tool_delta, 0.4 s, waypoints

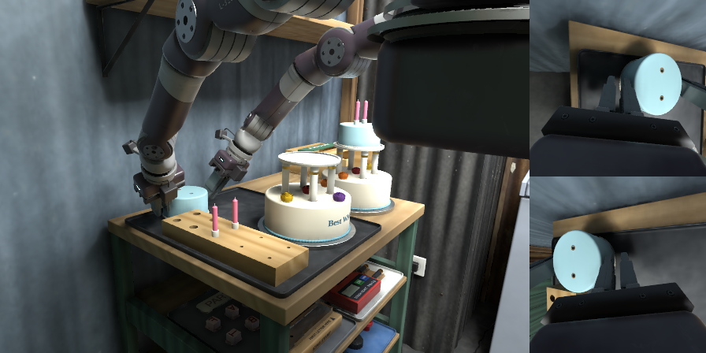R -142 279 908, -58 81 7, 47 27 84, 14. L -235 280 792, -18 80 57, 74 -28 62, 13. Base. Camera 323, 0 25 97, 100 -2 0

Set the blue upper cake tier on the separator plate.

R499493502500500500501 L501507503500500500501 B500500500
